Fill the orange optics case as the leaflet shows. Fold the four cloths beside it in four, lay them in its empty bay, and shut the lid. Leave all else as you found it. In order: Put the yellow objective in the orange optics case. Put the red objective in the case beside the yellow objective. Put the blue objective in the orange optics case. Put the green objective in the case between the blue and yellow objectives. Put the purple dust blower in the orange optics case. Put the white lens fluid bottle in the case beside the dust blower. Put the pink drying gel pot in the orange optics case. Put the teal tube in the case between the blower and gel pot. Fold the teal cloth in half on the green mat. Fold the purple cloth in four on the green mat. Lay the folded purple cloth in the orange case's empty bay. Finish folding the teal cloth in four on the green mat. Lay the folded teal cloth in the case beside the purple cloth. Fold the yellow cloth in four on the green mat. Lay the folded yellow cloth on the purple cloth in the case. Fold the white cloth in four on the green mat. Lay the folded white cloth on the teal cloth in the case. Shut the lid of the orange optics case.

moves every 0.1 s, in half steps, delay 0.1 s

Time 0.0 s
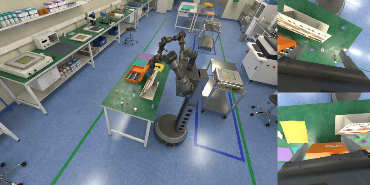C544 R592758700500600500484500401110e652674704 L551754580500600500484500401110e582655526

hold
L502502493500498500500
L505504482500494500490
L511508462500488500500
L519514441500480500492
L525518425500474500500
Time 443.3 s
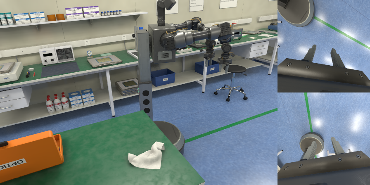C525 R677656656500600500553500415050e647560609 L662657706500600500582500557049e641563757

B536498431
B538497428
B539497426
B541497424
B541497424
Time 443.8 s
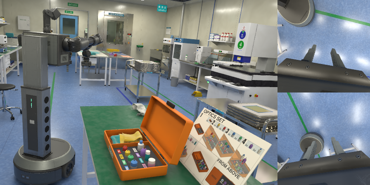C515 R369624884500600500598500521050e403528840 L317624887500600500475500597049e262531884

B541497421
B543497419
B543496418
B545496415
B545496416
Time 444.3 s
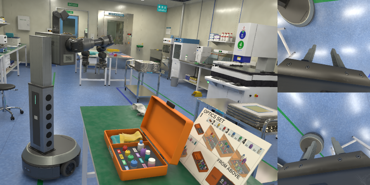C515 R414624878500600500600500490050e433528825 L365624896500600500505500600049e311531910

B546496416
B546496414
B546496414
B545496414
B546496413
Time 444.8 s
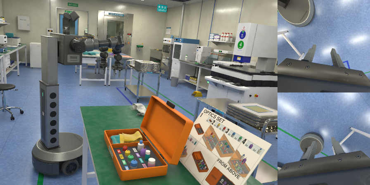C515 R458624856500600500591500459050e459528801 L418625889500600500537500593049e371531920

B546496413
B546495413
B546495414
B544496418
B544496419
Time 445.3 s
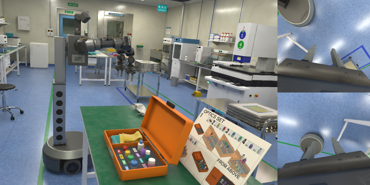C515 R494625820500600500572500431050e476528767 L467625865500600500566500575049e433531909

B543496419
B543496419
B541496422
B541496423
B541496425
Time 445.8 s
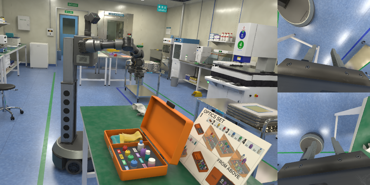C515 R513625783500600500550500414050e481528734 L499625833500600500584500554049e483531882

B539496430
B537497432
B536497435
B535497437
B533497441
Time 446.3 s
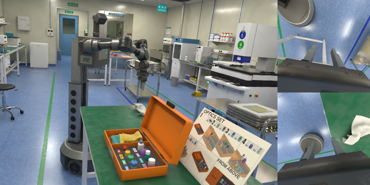C515 R521624736500600500521500402050e477528702 L524624788500600500597500525049e520531844

B532497444
B529498449
R498498502 L498498502 B528498452
R498498504 B526498455
B525498459
